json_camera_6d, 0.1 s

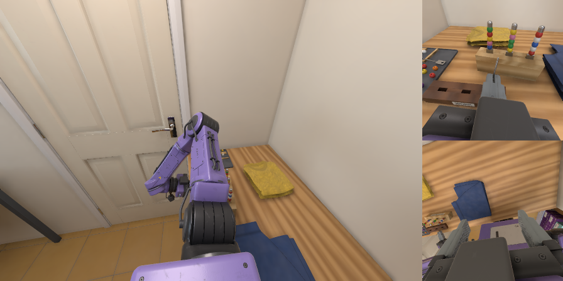R 299 123 66, 0 84 55, 10 54 -83, 94. L -45 218 684, 92 13 36, 19 65 -73, 2. Base. Head 84 33. Camera 635, 0 -84 -55
{"right": {"position": [0.299, 0.123, 0.066], "rotation": [0.995, -0.056, 0.088, 0.105, 0.543, -0.833], "gripper": 0.094}, "left": {"position": [-0.045, 0.218, 0.684], "rotation": [0.327, -0.749, -0.577, 0.193, 0.650, -0.735], "gripper": 0.002}, "base": [0.000, 0.000, 0.000], "head": [1.466, 0.577]}

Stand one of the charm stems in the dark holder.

{"right": {"position": [0.299, 0.123, 0.066], "rotation": [0.994, -0.057, 0.088, 0.105, 0.543, -0.833], "gripper": 0.094}, "left": {"position": [-0.044, 0.221, 0.684], "rotation": [0.317, -0.770, -0.553, 0.288, 0.634, -0.718], "gripper": 0.000}, "base": [0.000, 0.000, 0.000], "head": [1.465, 0.577]}
